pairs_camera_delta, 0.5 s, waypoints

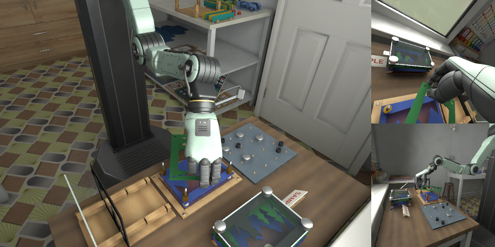R 55 133 617, 0 81 58, -3 58 -81, 6, tips 20 42 148, 31 67 150, 8 68 149, -13 52 67. Base. Camera 1304, 1 -79 -61

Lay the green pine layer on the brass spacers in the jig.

position x=-57 y=-1 z=+1 rotation rx=-0.3 ry=+28.7 rz=+23.2 grip=-6 thumb thumb_x=+3 thumb_y=+22 thumb_z=-8 index index_x=-3 index_y=-11 index_z=-4 middle middle_x=-1 middle_y=-9 middle_z=-4 ring ring_x=+0 ring_y=+0 ring_z=+0 | base forward=+0 left=+0 turn_left=+0.0
